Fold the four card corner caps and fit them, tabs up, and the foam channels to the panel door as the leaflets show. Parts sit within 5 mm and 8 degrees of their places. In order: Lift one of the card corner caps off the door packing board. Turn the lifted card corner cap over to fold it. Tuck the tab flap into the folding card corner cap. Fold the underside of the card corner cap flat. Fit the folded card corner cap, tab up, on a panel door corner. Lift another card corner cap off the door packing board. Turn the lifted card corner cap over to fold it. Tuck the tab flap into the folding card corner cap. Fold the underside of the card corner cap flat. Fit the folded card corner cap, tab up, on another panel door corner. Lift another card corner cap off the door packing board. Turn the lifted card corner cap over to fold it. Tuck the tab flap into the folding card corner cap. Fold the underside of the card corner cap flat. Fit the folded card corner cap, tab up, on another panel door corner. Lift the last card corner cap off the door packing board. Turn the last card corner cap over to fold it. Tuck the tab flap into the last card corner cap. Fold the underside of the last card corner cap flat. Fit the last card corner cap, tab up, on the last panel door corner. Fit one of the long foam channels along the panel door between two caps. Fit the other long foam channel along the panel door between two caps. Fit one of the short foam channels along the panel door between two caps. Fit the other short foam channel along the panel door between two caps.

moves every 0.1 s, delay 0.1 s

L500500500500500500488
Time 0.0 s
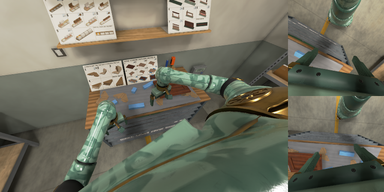C550 R524630343500600500415500447110e592573316 L458646303500600501415501448110e439606234 E468551

L491496496500504500500
L476489490500510500500
R500499499 L461482483500516500500
L450478478500521500500e462500484
L443476476500523500500e436490484
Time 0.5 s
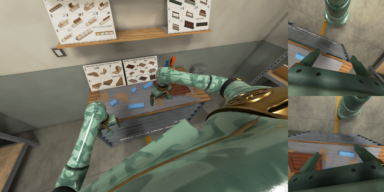C550 R524630342500600500415500447110e591573316 L443640297500600501406501467098e429608229 E468551

L441475477499524500500e419476484
L441474476499524500500e416465481
L441474475499524500500e424458477
L442474474499524500500e441461473
L442474474499524499500e458469471
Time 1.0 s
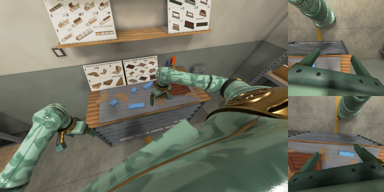C550 R524630343500600500415500448110e592573316 L413627285500600501400500510098e392592218 E468551

L443474475499524499500e471477471
L442475475499525500500e474475471
L443475476499524500500e476472472
L441474476499524500500e480474474
L443474476500524500500e486480477
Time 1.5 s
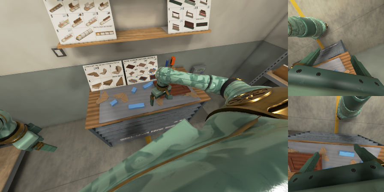C550 R524630343500600500415500448110e592573316 L383614273501600500414501551098e379579203 E468551

L444475475500524501500e486477478
L443475475500524501500
L443474476500524501500
L444475476500524500500e491478489
L443474475499524501500e490474492
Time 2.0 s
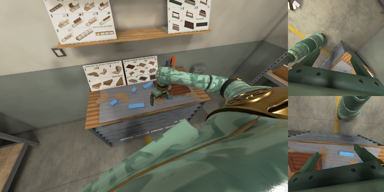C550 R524630343500600500415500447110e592573316 L353601261501600500444500583098e373567194 E468551

L450478478499521501500e492479497
L459482482500517501500e494484500
L474488489500511501500e496489500
L489494495500505501500
hold
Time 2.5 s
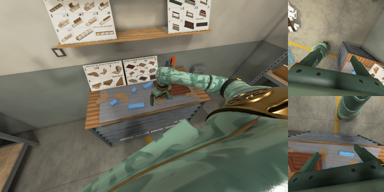C550 R524630343500600500415500448110e592573316 L335593254500600500468500595098e370559194 E468551

hold
hold
hold
R499500500
R497500502501500501500
R493500505502500503500
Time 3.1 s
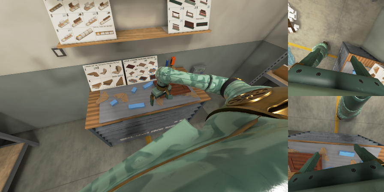C550 R524630343500600500415500447110e591573316 L335593254500600500468500595098e370559194 E468551

R488499509504500506500e499499501
R483499513506499508500e498497503
R478497518508498510500e497498503
R473496522510497512500e496500503
R468492526513496514500e495499504
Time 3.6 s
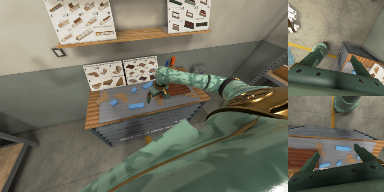C550 R516629350487599510416495446110e590573317 L335593254500600500468500595098e370560194 E468551

R464488530515494516500e495499504
R460482533518492518500e494499505
R457477536522490519500e494499505
R455470535525488519500e493498506
R454462533527486519500e493498506
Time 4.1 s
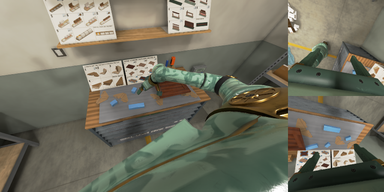C550 R496621367457583535427491432110e586573321 L335593254500600500468500595098e370560194 E468551

R454455528530483519500e492498506
R454449522532481518500e492498506
R456444513534479517500e492497506
R458440505538478516500e491497507
R461439497541476514500e490496507
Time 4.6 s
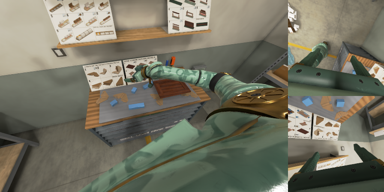C550 R473596379423540550452516414110e581571324 L335593254500600500467500595098e370560194 E468551

R465441487542475512500e489495508
R470447478542475510500
R476456469541474508500
R481464463540474507500
R486474460537475505500
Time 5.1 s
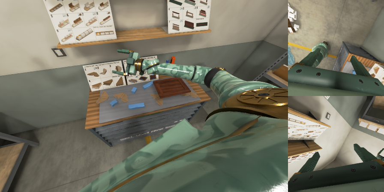C550 R457570370403497523482571432110e576567329 L335593254500600500468500595098e370560194 E468551

R491483459534476504500
R496490460531477503500
R500497463527479502500e491496505
R502501468523481501500
R504504473519483500500
